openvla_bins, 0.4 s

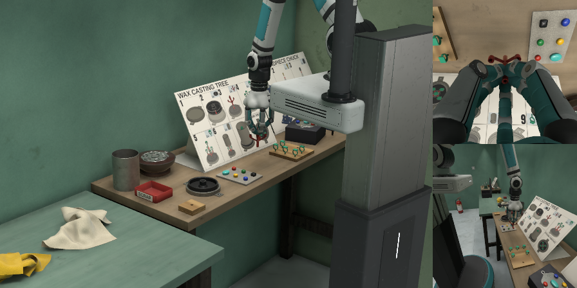R 147 -48 2221, 0 94 35, -100 -3 8, 3, tips 0 -10 146, 10 -3 145, 6 8 145, -5 8 146, -9 -3 145. Base. Camera 865, 1 -94 -35

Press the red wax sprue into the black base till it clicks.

74 144 76 127 129 127 0 128 127 128 128 128 128 128 129 129 127 128 128 127 128 128 128 128 128
